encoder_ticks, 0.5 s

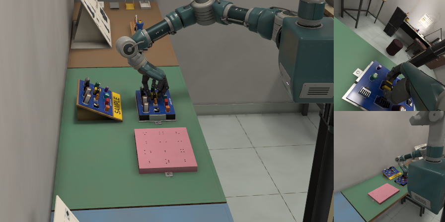R joints 91 46 -117 67 -70 103 14, 493 -349 48, 0 0 -100, -100 -6 0, 21, tips 15 28 124, 23 64 125, 6 64 124, -10 43 56, -22 42 51. Torso joints 670. Base. Camera 575 1558 954, -6 -89 -46, -100 6 3
3089,2575,718,2813,1255,3217,2206,21,15,28,124,23,64,125,6,64,124,-10,43,56,-22,42,51,670,0,0,2048

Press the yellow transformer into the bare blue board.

3101,2582,720,2826,1256,3226,2215,26,15,25,124,23,67,125,6,67,124,-10,42,58,-22,41,52,670,0,0,2048
